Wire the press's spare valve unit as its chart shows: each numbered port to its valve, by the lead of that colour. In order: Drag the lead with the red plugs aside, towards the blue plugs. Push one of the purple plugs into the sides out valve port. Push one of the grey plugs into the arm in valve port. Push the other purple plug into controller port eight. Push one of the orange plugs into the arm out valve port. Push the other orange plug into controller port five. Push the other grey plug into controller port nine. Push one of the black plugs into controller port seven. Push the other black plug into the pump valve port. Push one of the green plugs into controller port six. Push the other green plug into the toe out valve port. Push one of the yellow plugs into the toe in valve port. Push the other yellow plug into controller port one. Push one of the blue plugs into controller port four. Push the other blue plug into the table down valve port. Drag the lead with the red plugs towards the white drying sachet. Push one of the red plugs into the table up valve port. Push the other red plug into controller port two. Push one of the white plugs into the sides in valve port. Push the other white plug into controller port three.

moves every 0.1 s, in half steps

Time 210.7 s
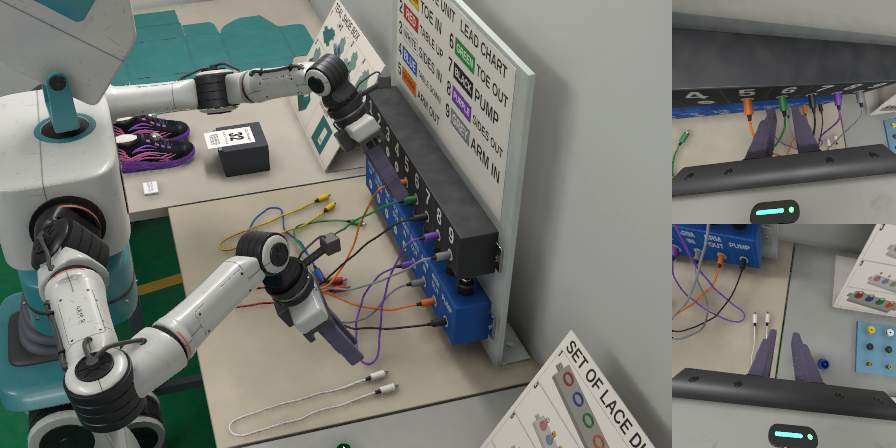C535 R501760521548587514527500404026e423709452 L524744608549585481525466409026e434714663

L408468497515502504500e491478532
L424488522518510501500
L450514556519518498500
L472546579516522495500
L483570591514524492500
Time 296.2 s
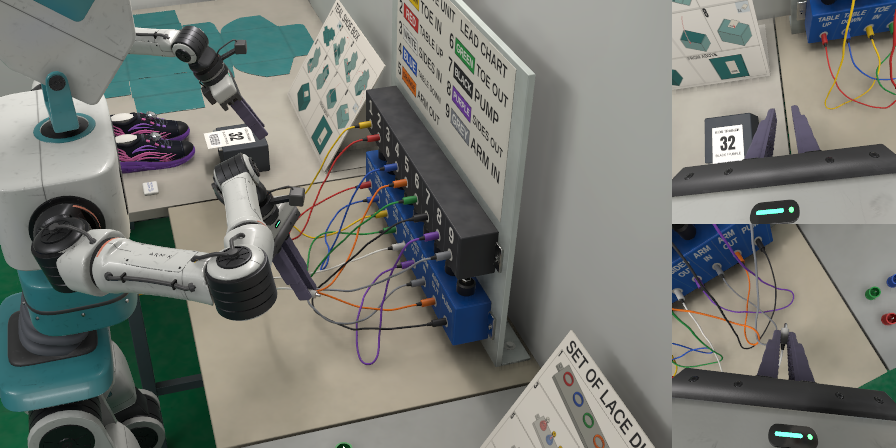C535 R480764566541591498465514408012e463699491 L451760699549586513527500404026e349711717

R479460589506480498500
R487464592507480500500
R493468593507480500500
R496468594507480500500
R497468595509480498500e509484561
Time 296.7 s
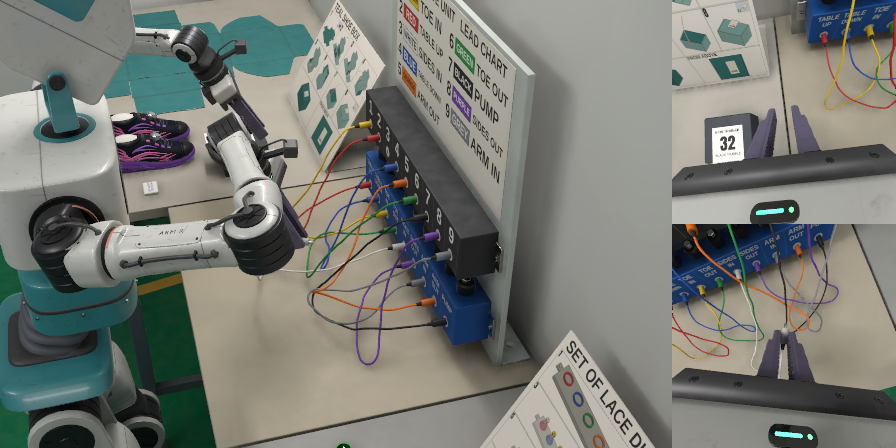C535 R477755592540591511483520403012e468694510 L451760699549586513527500404026e349711717

R503470596509478498500e505484556
R509472594509478498500
R519476594509480498500
R529480591507480500500
R539482588507478500500
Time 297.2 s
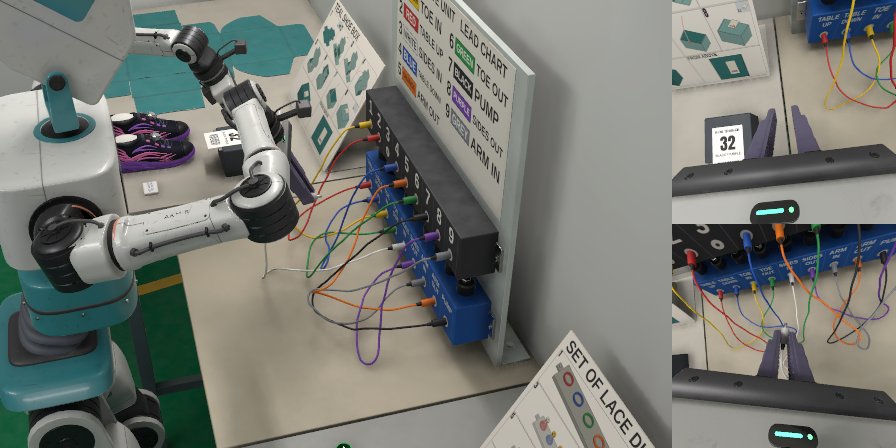C535 R482748618537590525502526403012e469692526 L451760699549586513527500404026e349711717

R545484586509480498500
R549486584510480500500
R550488582508480501500
R552490578507482500500
R554492572506484498500
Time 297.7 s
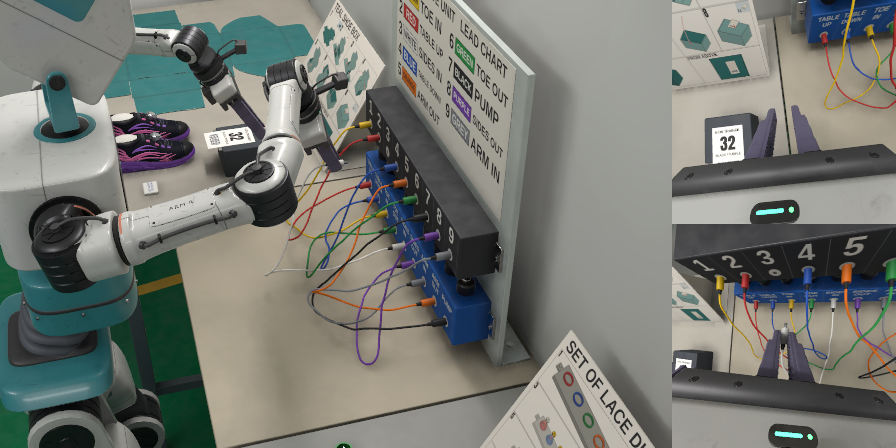C535 R495744641530588536519532407012e468695541 L451760699549586513527500404026e349711717

R559498558506488498500
R561506544504492499500
R559514528504496499500 L500500500
R551514517
R530510507
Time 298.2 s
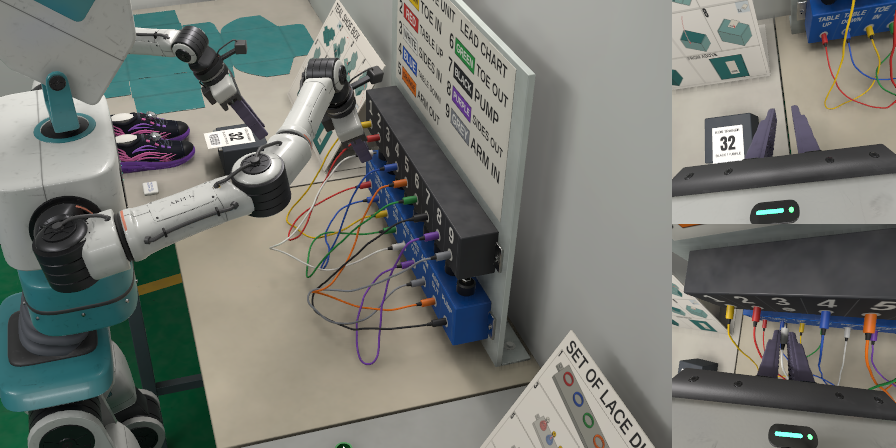C535 R509747651527587541524535409012e465699553 L451760699549586513527500404026e349711717

hold
R502500499
R502500499
hold
hold
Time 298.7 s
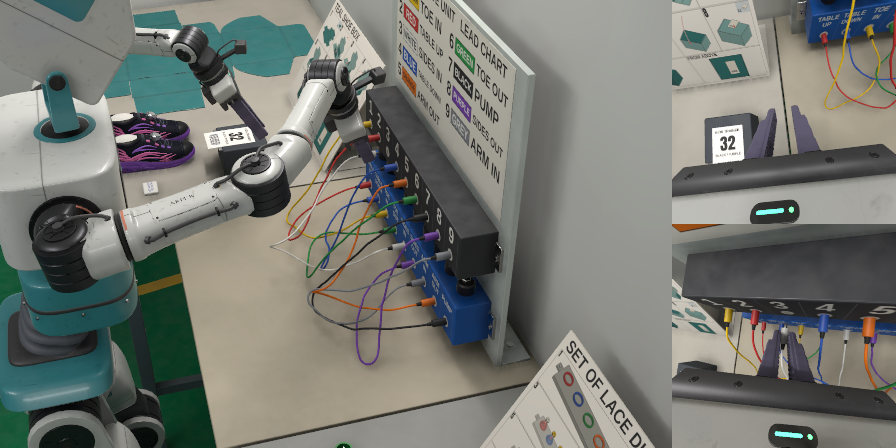C535 R510747651528587541524534409012e465700554 L451760699549586513527500404026e349711717

R508498501
R517498502
R521498504
R522500506
R522500506500500497500
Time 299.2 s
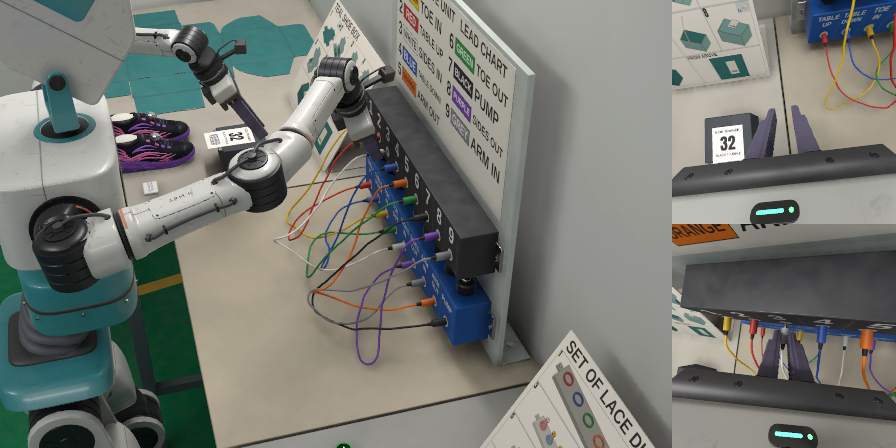C535 R514747652527587540524534409012e463700557 L451760699549586513527500404026e349711717

R521500504501502494500
R525498506
R528498507
R528498507502502493500
R525498506
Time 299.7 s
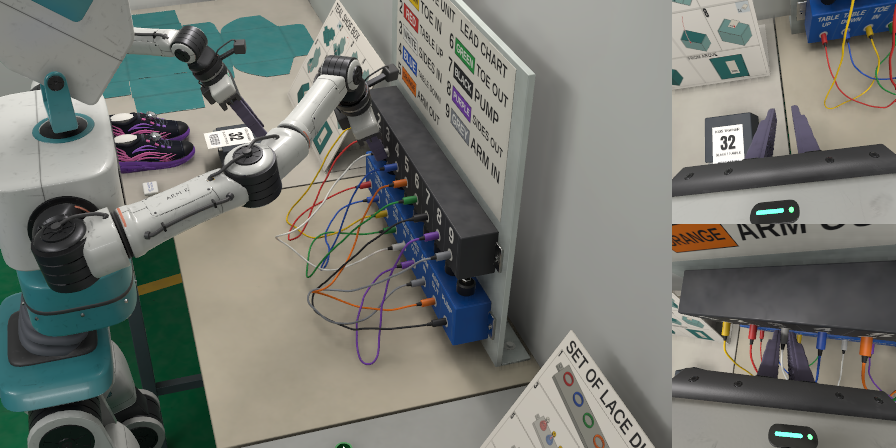C535 R516747652529587540524533409012e462700561 L451760699549586513527500404026e349711717

R521498504
hold
hold
R508498501503500498500
R499500498503500500500
R496500498
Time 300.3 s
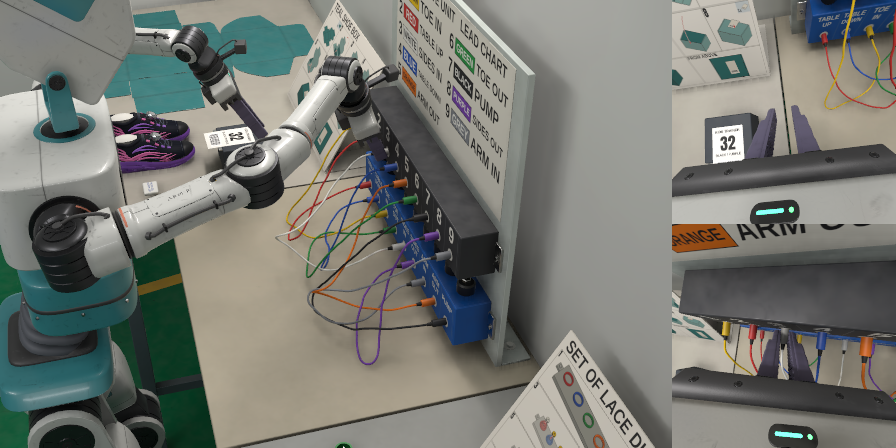C535 R516747652528587540525534409012e463700559 L451760699549586513527500404026e349711717

R496500498500500500500
hold
hold
R496500498498500501514
hold
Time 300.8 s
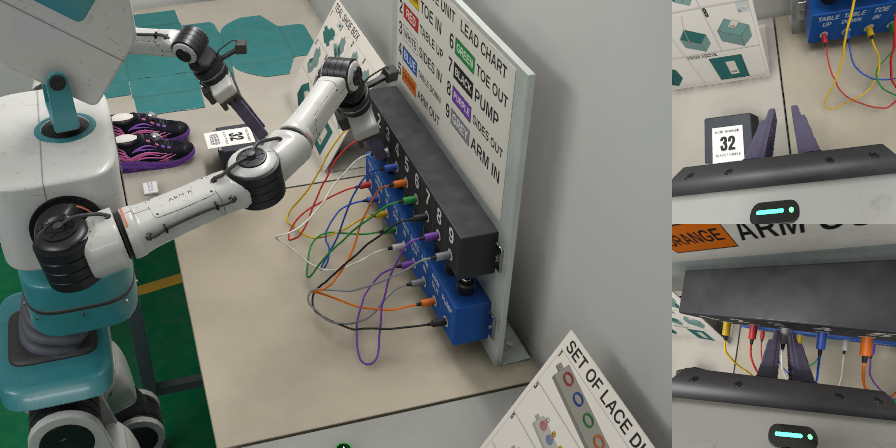C535 R516747652528587540525534409012e463700559 L451760699549586513527500404026e349711717

hold
hold
hold
hold
hold
hold
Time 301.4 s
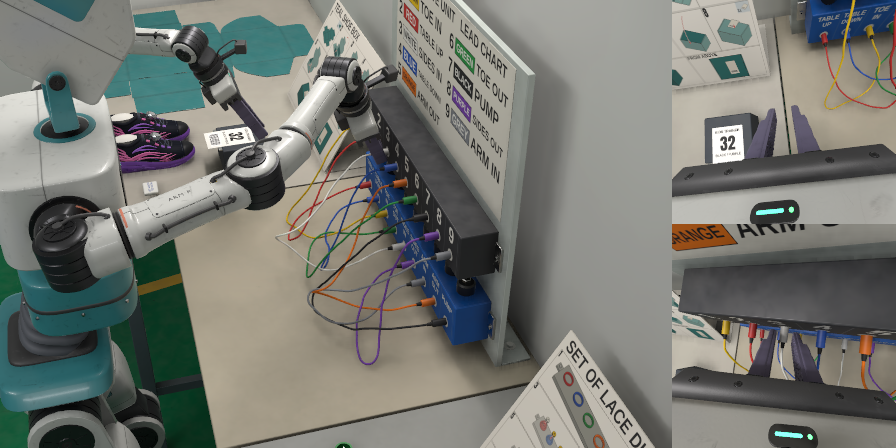C535 R516747652528587540524534409026e463700559 L451760699549586513527500404026e349711717

R480482490
R456466478
R432462464493500498500
R420470451485500496500
R433486425482500496500
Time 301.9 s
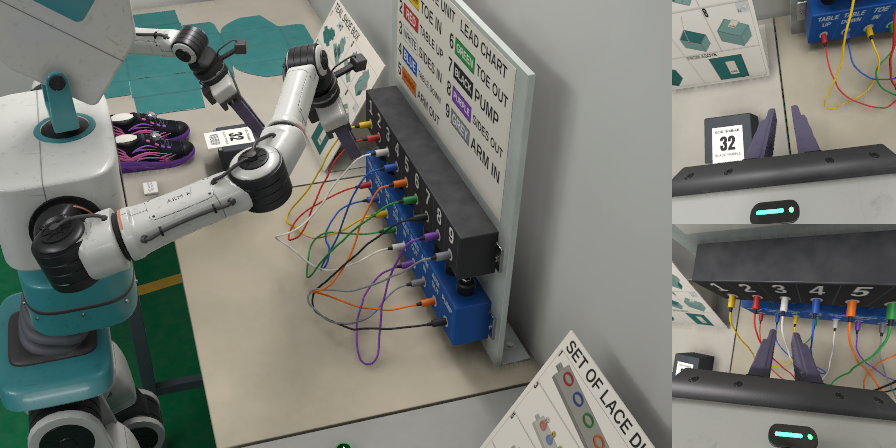C535 R500739643531589535525527407026e466694548 L451760699549586513527499404026e349711717

R458502399485500496500
R482514383489500496500
R496522380492500496506
R502524380493500498500
R504526379493502498512
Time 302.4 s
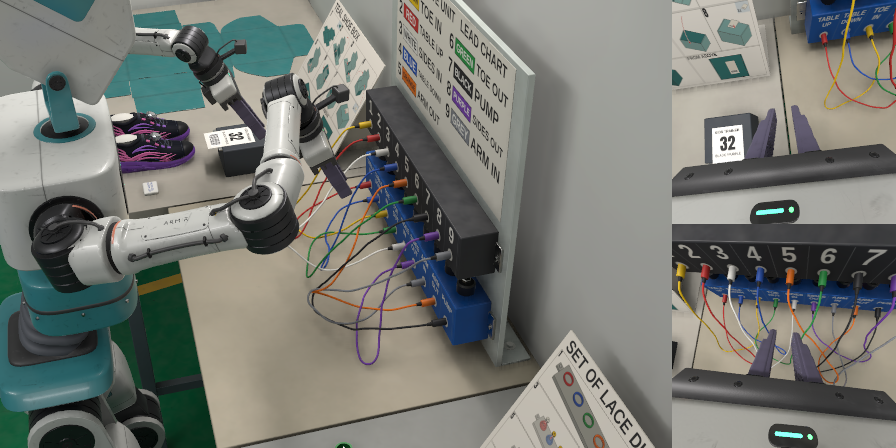C535 R497742614535589528526519406026e469693521 L451760699549586513527499404026e349711717

R504526379492502496500
R504524379490500497506
R504524379492500496500
R504524379492500496506
R502524380492500496500e453512402
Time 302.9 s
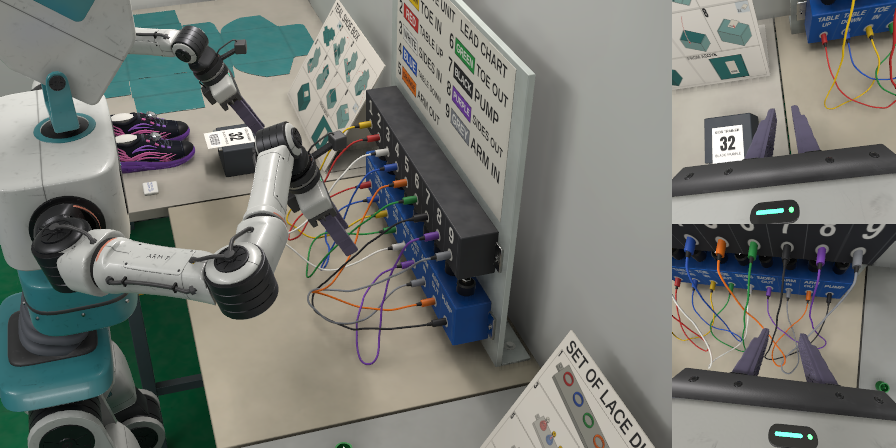C535 R499749581540589523527513404051e463698492 L451760699549586513527499404026e349711717

R503524382492502496507
R503522382494502495500
R503524382494500495506
R505522381492500496500
R503522382492500496506
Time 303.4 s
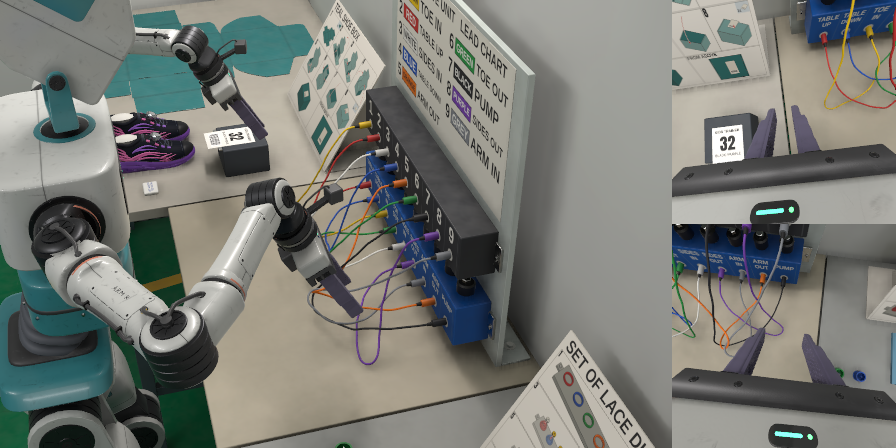C535 R500755548545588518527506404064e445705466 L451760699549586513527499404026e349711717

R503522385494500495500
R504520389495502496506
R502516410495502496500
R503512438
R500506467497500500500
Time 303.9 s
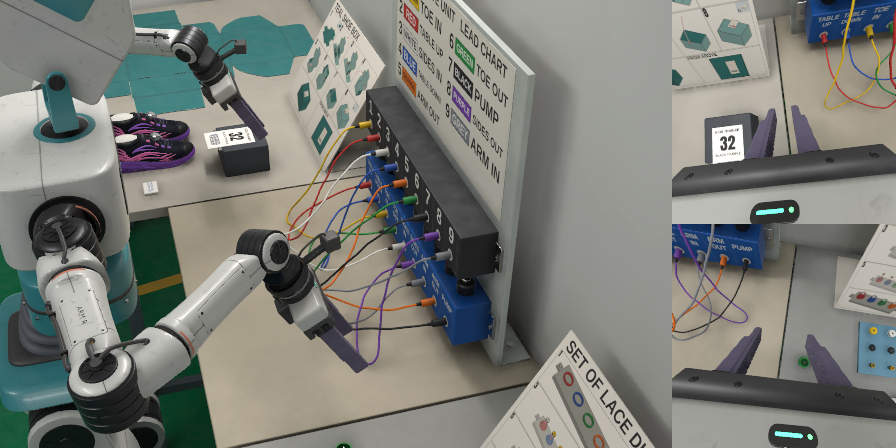C535 R501760521548587514527501404075e424710453 L451760699549586513527500404026e349711717

hold
hold
hold
hold
hold
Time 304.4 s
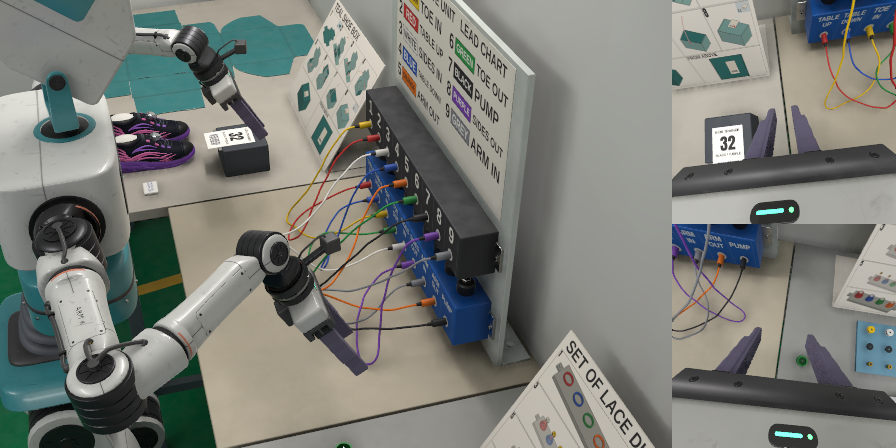C535 R501760521548587513527500404075e423710453 L451760699549586513527500404026e349711717

hold
hold
hold
hold
hold
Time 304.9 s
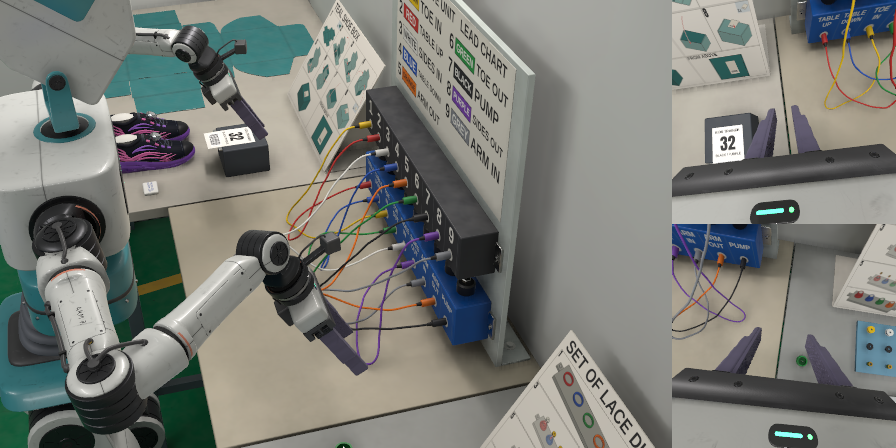C535 R501760521548587513527500404075e423710453 L451760699549586513527500404026e349711717

done
